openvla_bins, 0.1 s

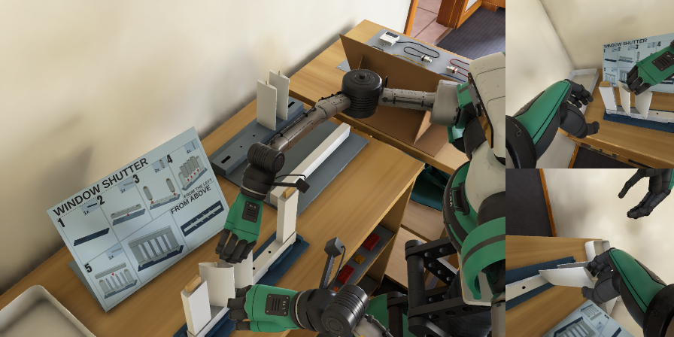R -40 179 1159, -41 63 66, -2 72 -69, 29, tips 12 25 124, 21 71 128, 4 68 126, -13 70 122, -27 73 109. L 12 252 957, -15 38 92, 98 20 8, 44, tips 12 -17 124, 21 -76 126, 4 -77 125, -12 -77 121, -28 -79 109. Base. Camera 1174, 0 -69 -72

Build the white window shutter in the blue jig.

128 128 128 128 128 128 68 128 128 128 128 126 128 128 128 128 128 128 128 128 128 128 128 128 128 128 128 128 118 128 128 128 128 128 128 128 128 128 128 128 128 128 128 128 128 128 128
